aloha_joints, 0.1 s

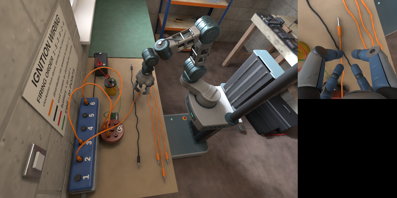R joints 48 -57 4 120 1 54 -97, 489 -78 958, 4 -1 -100, -26 97 -2, 34, tips 0 -27 158, 27 0 158, 0 26 157, -26 0 158. Torso joints 580. Base. Camera 638 478 1715, -20 -53 -83, -98 15 14
[0.841, -0.998, 0.069, 2.097, 0.023, 0.938, -1.696, 0.21, 0.000, -0.027, 0.158, 0.027, 0.000, 0.158, 0.000, 0.026, 0.157, -0.026, 0.000, 0.158, 0.580, 0.000, 0.000, 0.000]

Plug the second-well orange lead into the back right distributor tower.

[0.940, -0.994, 0.244, 2.044, 0.004, 0.852, -1.824, 0.21, 0.000, -0.027, 0.158, 0.027, 0.000, 0.158, 0.000, 0.026, 0.157, -0.027, 0.000, 0.157, 0.580, 0.000, 0.000, -0.001]
